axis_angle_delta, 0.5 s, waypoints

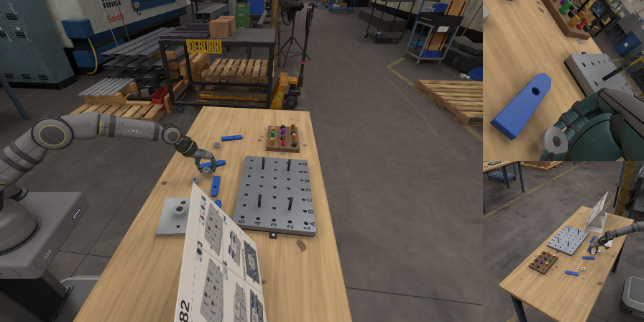R 621 295 26, -1 0 -100, 98 21 -1, 25, tips 13 19 105, 18 57 106, 3 56 105. Base. Camera 770 -432 633, -1 79 -61, 100 0 -1

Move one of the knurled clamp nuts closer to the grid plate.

position: 0.4 -0.2 -1.0; rotation: 0.39 -0.38 -0.84 0.9; gripper: 1.1; thumb: 0.0 1.0 -0.2; index: 0.0 -0.8 -0.2; middle: 0.0 -0.3 -0.1
base: 0.0 0.0 0.0
